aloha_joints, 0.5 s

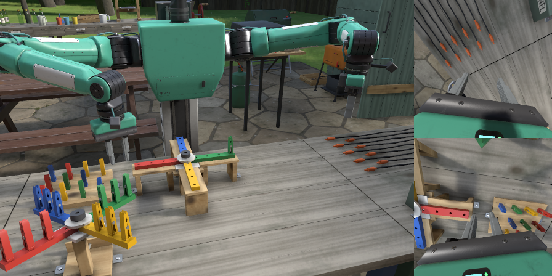R joints 106 53 -109 110 -83 81 38, 549 -267 128, 0 1 -100, 30 -95 -1, 29. L joints 116 71 -111 101 -81 92 -99, 544 459 194, 0 0 -100, 78 -63 0, 68. Torso joints 570. Base. Camera 1353 -202 566, -87 21 -44, 24 97 -1
[2.022, 1.232, -1.935, 1.766, -1.417, 1.607, -1.736, 0.62, 1.844, 0.924, -1.897, 1.920, -1.453, 1.408, 0.657, 0.26, 0.570, 0.000, 0.000, 0.000]

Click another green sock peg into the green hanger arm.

[2.022, 1.231, -1.935, 1.765, -1.417, 1.607, -1.737, 0.62, 1.819, 1.115, -1.915, 1.866, -1.510, 1.418, 0.723, 0.26, 0.570, 0.000, 0.000, 0.000]
